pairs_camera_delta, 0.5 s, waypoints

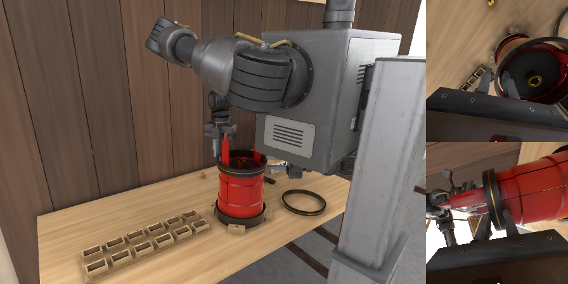R 207 76 973, -100 0 3, 1 94 34, 27. L 28 46 1010, 0 94 35, 89 15 -42, 24. Base. Camera 631, 0 -94 -35

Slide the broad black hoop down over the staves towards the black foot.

R: position x=+0 y=+0 z=+0 rotation rx=+0.0 ry=-0.1 rz=+0.2 grip=-26 | L: position x=-15 y=-8 z=-32 rotation rx=-7.0 ry=-8.7 rz=-26.6 grip=-24 | base forward=+0 left=+0 turn_left=+0.0
